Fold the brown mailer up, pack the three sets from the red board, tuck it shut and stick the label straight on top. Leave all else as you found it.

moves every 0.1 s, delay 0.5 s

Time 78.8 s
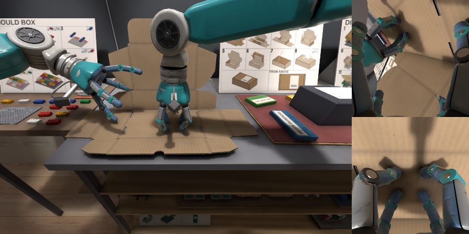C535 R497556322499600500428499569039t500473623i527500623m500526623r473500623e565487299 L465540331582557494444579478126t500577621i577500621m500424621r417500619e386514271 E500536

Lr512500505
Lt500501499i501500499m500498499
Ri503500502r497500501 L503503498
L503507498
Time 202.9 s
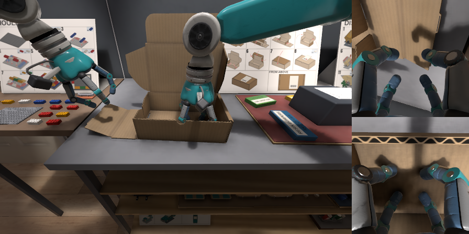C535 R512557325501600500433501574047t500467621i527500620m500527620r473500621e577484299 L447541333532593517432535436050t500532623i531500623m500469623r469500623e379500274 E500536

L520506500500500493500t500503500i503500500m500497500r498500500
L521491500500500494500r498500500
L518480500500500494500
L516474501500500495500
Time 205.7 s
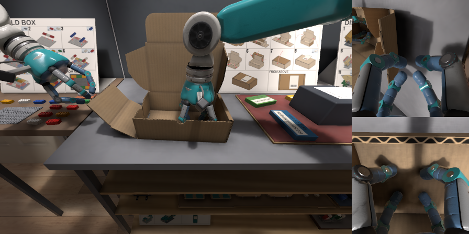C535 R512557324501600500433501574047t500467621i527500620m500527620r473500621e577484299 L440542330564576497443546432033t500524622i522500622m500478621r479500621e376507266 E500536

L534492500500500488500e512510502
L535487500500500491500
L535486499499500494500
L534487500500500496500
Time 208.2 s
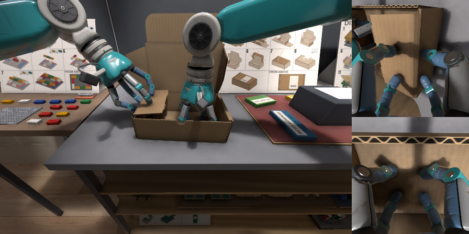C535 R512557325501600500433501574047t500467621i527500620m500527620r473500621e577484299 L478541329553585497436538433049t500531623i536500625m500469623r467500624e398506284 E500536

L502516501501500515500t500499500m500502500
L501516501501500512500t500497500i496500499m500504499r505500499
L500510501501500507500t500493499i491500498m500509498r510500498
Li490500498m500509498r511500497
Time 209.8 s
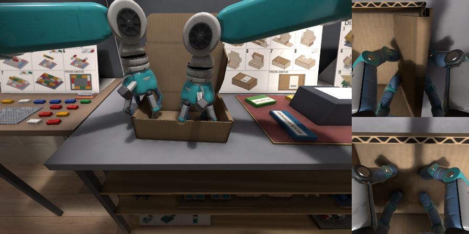C535 R512557324501600500433501574047t500467621i527500620m500527620r473500621e577484299 L479553329506600500425505434037t500527622i523500621m500477621r473500622e413500293 E500536

Lt500485494i483501492m499516493r523501489
L497502501t500485493i482501491m499518492r524501488
L496503501t500485493i479500489m500520490
Lt500485493i478500488m500521489r525500487
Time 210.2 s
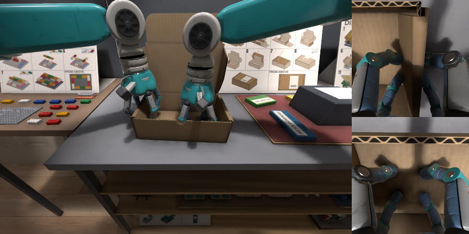C535 R512557324501600500433501574047t500467621i527500620m500527620r473500621e577484299 L479553329507600500425505434033t500525622i522500621m500479620r475500622e413500293 E500536

L497503501t500486492i478500487m500521488r524500486
L498502501t500487493i480500489r524500486
Lt500486493i483500491m500516491r524500486
Lt500487494i482500490m500517490r524500486
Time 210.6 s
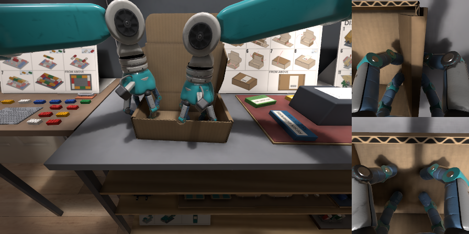C535 R512557325501600500433501574047t500467621i527500620m500527620r473500621e577484299 L478553330507600500425506434030t500522621i521500621m500479620r477500622e412500292 E500536

Lt500487493i481500489m500518489r525500485
Lt500486492i480500487m500519488r526500483
Lt500485491i480500486m500519486r527500482
L500500501500500500500
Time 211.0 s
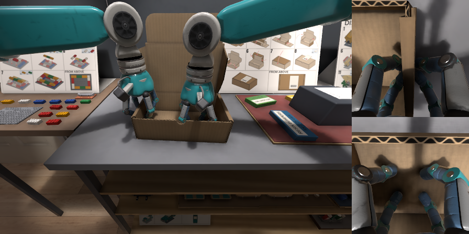C535 R512557324501600500433501574047t500467621i527500620m500527620r473500621e577484299 L477553330507600500425505434013t500515618i511500616m500489616r484500619e412501292 E500536

hold
hold
hold
Lt500487492i482500488m500517488r523500484
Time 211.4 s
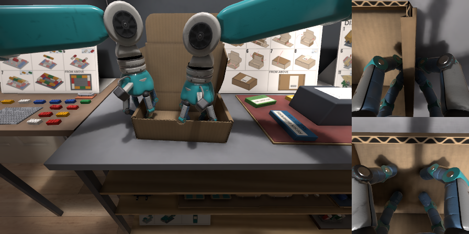C535 R512557324501600500433501574047t500467621i527500620m500527620r473500621e577484299 L477553330506600500425505434012t500514619i511500617m500489617r484500620e412501292 E500536

Lt500495497i492500496m500508496r511500495
Lt500501500i501500500m500499500r499500500
Lt500502500i502500500m500498500r498500500
Lt500502500i502500500m500498500r497500500
hold
Lr499500500
hold
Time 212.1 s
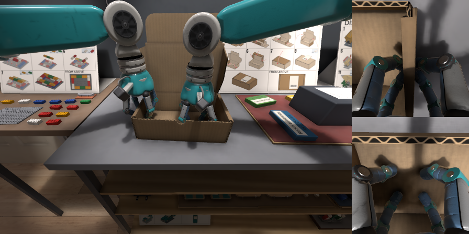C535 R512557324501600500433501574047t500467621i527500620m500527620r473500621e577484299 L477553330506600500425505434013t500515619i511500618m500489618r484500620e412500292 E500536

hold
L499497502504500501500t500508501i510500502m500490502r493500501
L499494504509500502500t500522503i526500504m500474504r482500502
L499493505511500502500t500529503i533500504m500467504r475500503
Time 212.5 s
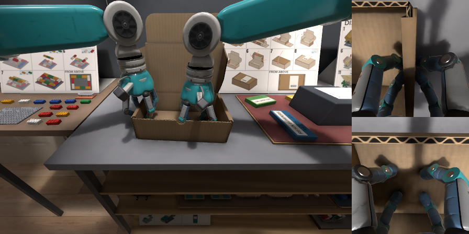C535 R512557324501600500433501574047t500467621i527500620m500527620r473500621e577484299 L477553330506600500425505434017t500517619i513500618m500487618r482500620e412500292 E500536

L498493504511500503500t500520502i524500503m500476503r479500502
L497492503513499502500t500509501i512500501m500488501
L497492503514499501500r494500500
L495493502516499501500
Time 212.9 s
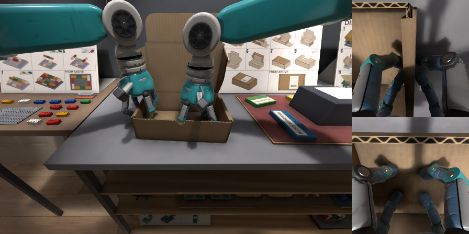C535 R512557324501600500433501574047t500467621i527500620m500527620r473500621e577484299 L477552330505600506425508434036t500527621i523500620m500477620r475500621e410500292 E500536

L494492501517498500500i501500500m500499500
L494492500518498499500
L494494500518497500500
L494495500517495500500
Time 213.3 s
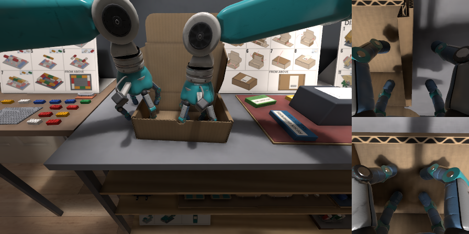C535 R512557324501600500433501574047t500467621i527500620m500527620r473500621e577484299 L476549332502597525425518436078t500546623i545500623m500454623r455500623e407499292 E500536

L493496500516493500500
L492498499515491501500
L493499498514491501500
L496499500509494500500
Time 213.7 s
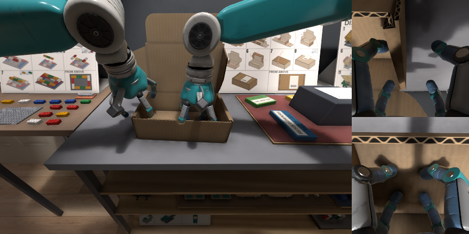C535 R512557324501600500433501574047t500467621i527500620m500527620r473500621e577484299 L473545332501587550427535441079t500546623i546500623m500454623r454500623e402500289 E500536

hold
L499501502i497500500
hold
L499501502500500501500i496500500
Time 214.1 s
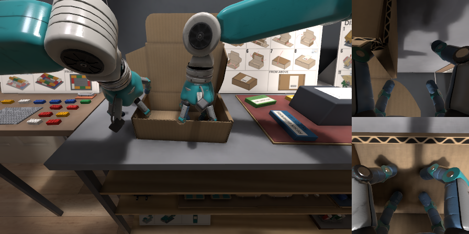C535 R512557324501600500433501574047t500467621i527500620m500527620r473500621e577484299 L470543332494573568434548442079t500546623i548500623m500454623r454500623e401504287 E500536

L499502503500502501500i495500500
L498504504500505500500
L498506504500504500500
L498508503500502501500i495500501
L498509503i494500501
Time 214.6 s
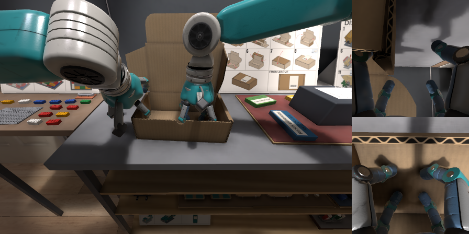C535 R512557325501600500433501574047t500467621i527500620m500527620r473500621e577484299 L470543331492571570436550442079t500546623i549500623m500454623r454500623e401504287 E500536

L498508503500501501500e499499500
L498508502i493500500
L498510502
Li493500500
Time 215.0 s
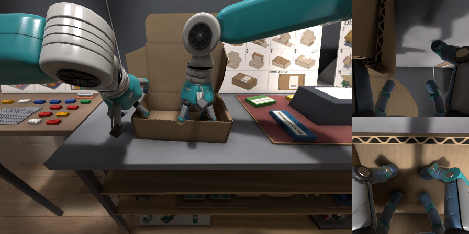C535 R512557325501600500433501574047t500467621i527500620m500527620r473500621e577484299 L470545332496570571433551446079t500546623i549500623m500454623r454500623e400505286 E500536

Lm500503501
L497506503498500502500m500505501
Lm500507501
L496504502m500508501
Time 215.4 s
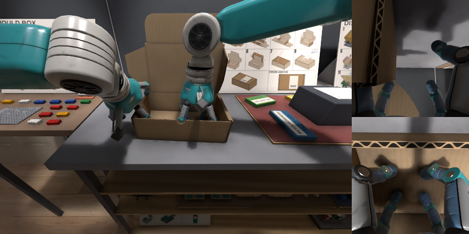C535 R512557325501600500433501574047t500467621i527500620m500527620r473500621e577484299 L470547333497570572433552447081t500546623i548500623m500452623r454500623e400505286 E500536

Lm500509500
L497503502t500497500i497500500m500503500r503500500
L500495501499497502500t500493499i488500499m500512500r511500499
L504486499498495501500t500483497i474500495m500526497r525500495
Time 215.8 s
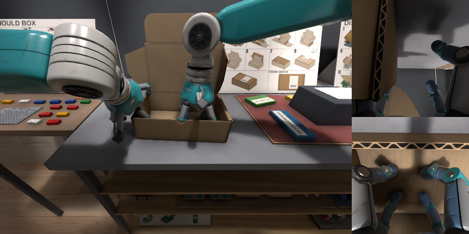C535 R512557325501600500433501574047t500467621i527500620m500527620r473500621e576484299 L470548333497570571433552447085t500546623i546500623m500448623r454500623e400505286 E500536

L506481497496492499500t500475493i462500488m500539490r535500488
L505480494494490497500t500486496i473500492m500524494r521500493
L502484496490495495500t500507503i501500501m500493503r488500504
L498488498486503492500i507500502m500484506r479500508
L497491499485507491500i509500503
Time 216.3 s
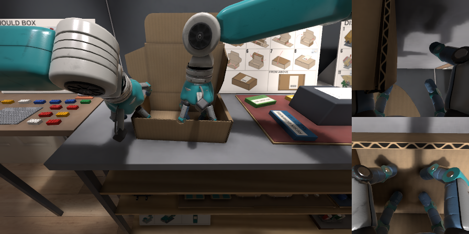C535 R512557324501600500433501574047t500467621i527500620m500527620r473500621e577484299 L471545332495571570434550444067t500538622i541500623m500458623r465500622e402505287 E500536

L498493499485508490500i505500501
L499495501485509490500i501500500
L498496501485509490500i499500499
L497495501486509490500
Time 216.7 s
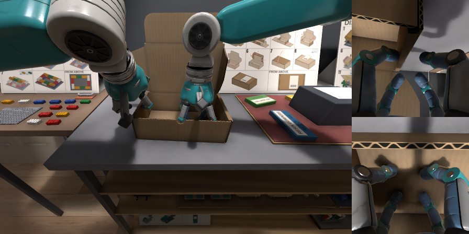C535 R512557324501600500433501574047t500467621i527500620m500527620r473500621e577484299 L473539329496580559441546434049t500533622i533500622m500470622r472500621e403503288 E500536

L497495501486508490500i499500500
L497496501486508489500
L496496502487507487500r501500500
L494495503489506485500t500496499i494500499m500506499r506500499
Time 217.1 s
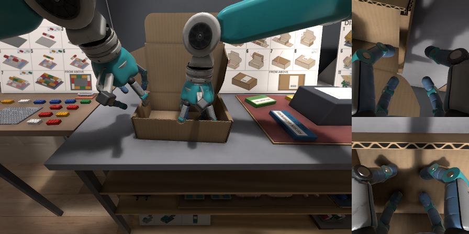C535 R512557324501600500433501574047t500467621i527500620m500527620r473500621e577484299 L472537328515591540439540432058t500536623i537500623m500465623r465500623e396501286 E500536

L493495503490504484500t500499500i499500500m500501500r501500500
L493495503491502484500t500495499i494500499m500506499r506500499
L493495504493501483500t500501500i501500500m500498500r498500500
L491495505495498482500
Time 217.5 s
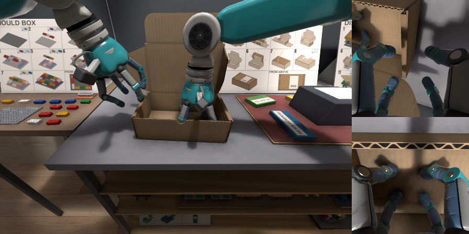C535 R512557324501600500433501574047t500467621i527500620m500527620r473500621e577484299 L471535328534592518437537431058t500536623i536500623m500465623r464500623e391501283 E500536

L490496505497496481500t500502501m500497501
L491496504498495482500
L491496505499494482500
L491496505499493482500
